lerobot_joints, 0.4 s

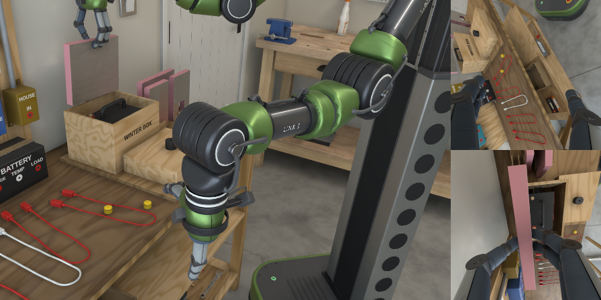R joints 0 43 70 -23 -80 -142, 760 -252 338, 3 4 -100, -77 64 1, 15, tips 0 -17 144, 12 15 146, -12 15 146. L joints 29 33 63 0 -96 -110, 606 412 191, 10 -64 -76, -12 76 -64, 126, tips 0 75 145, 12 -74 147, -12 -74 147. Torso joints 765. Base. Camera 705 964 642, -25 -85 -47, -97 24 7
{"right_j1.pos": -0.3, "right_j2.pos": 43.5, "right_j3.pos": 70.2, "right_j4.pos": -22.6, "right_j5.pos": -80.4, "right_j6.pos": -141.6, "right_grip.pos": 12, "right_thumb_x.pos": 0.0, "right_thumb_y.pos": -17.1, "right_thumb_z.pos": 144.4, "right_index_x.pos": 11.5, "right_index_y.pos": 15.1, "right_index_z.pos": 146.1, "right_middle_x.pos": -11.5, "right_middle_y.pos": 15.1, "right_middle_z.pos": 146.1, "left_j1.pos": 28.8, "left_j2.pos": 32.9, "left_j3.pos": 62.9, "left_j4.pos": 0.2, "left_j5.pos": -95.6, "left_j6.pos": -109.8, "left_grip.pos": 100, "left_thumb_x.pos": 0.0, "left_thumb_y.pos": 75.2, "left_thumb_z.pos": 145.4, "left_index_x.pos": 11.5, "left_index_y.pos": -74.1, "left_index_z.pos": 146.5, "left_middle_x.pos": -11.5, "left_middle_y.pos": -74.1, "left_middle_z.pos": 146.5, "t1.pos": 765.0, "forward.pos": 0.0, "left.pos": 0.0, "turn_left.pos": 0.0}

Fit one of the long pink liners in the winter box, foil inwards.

{"right_j1.pos": -0.2, "right_j2.pos": 42.5, "right_j3.pos": 69.1, "right_j4.pos": -23.2, "right_j5.pos": -78.7, "right_j6.pos": -141.2, "right_grip.pos": 0, "right_thumb_x.pos": 0.0, "right_thumb_y.pos": -6.2, "right_thumb_z.pos": 140.3, "right_index_x.pos": 11.5, "right_index_y.pos": 6.6, "right_index_z.pos": 142.8, "right_middle_x.pos": -11.5, "right_middle_y.pos": 6.7, "right_middle_z.pos": 142.8, "left_j1.pos": 28.8, "left_j2.pos": 32.9, "left_j3.pos": 62.9, "left_j4.pos": 0.2, "left_j5.pos": -95.6, "left_j6.pos": -109.8, "left_grip.pos": 100, "left_thumb_x.pos": 0.0, "left_thumb_y.pos": 75.2, "left_thumb_z.pos": 145.4, "left_index_x.pos": 11.5, "left_index_y.pos": -74.1, "left_index_z.pos": 146.5, "left_middle_x.pos": -11.5, "left_middle_y.pos": -74.1, "left_middle_z.pos": 146.5, "t1.pos": 765.0, "forward.pos": 0.1, "left.pos": 0.1, "turn_left.pos": 0.0}
